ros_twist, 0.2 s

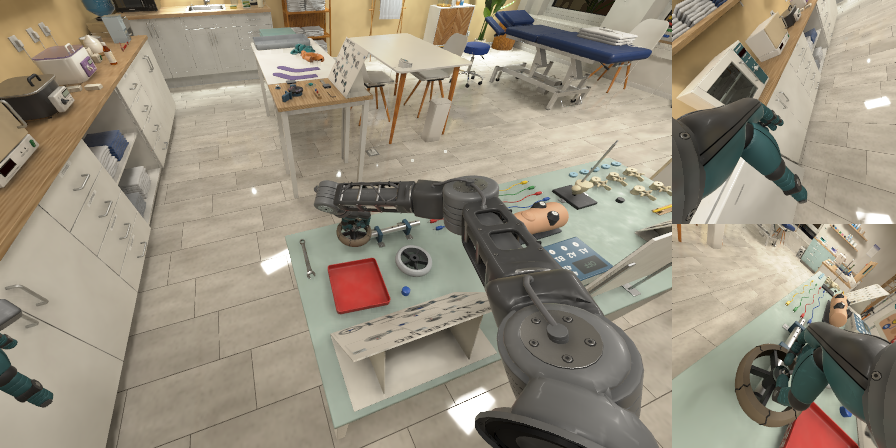R 452 -628 93, 0 0 -100, -55 -84 0, 8, tips 18 30 107, 18 63 108, 6 43 74, -10 40 66. L 600 60 390, 0 0 -100, -100 0 0, 96, tips 15 12 123, 21 -106 124, 4 -106 125, -13 -107 122. Head -60 47. Camera 201 -69 766, 35 -59 -73, -86 -51 0

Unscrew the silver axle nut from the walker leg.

right_twist: {linear: {x: -0.001, y: 0.002, z: 0.000}, angular: {x: 0.02, y: 0.01, z: -0.13}}
right_gripper: {position: 0.006}
right_thumb: {thumb_x: 0.000, thumb_y: 0.000, thumb_z: 0.000}
right_index: {index_x: 0.000, index_y: -0.009, index_z: -0.003}
right_middle: {middle_x: 0.000, middle_y: 0.000, middle_z: 0.000}
right_ring: {ring_x: 0.000, ring_y: 0.000, ring_z: 0.000}
left_twist: {linear: {x: 0.000, y: 0.000, z: 0.000}, angular: {x: 0.00, y: 0.00, z: 0.00}}
left_gripper: {position: 0.096}
left_thumb: {thumb_x: 0.000, thumb_y: 0.000, thumb_z: 0.000}
left_index: {index_x: 0.000, index_y: 0.000, index_z: 0.000}
left_middle: {middle_x: 0.000, middle_y: 0.000, middle_z: 0.000}
left_ring: {ring_x: 0.000, ring_y: 0.000, ring_z: 0.000}
head: {pan: 0.00, tilt: 0.00}
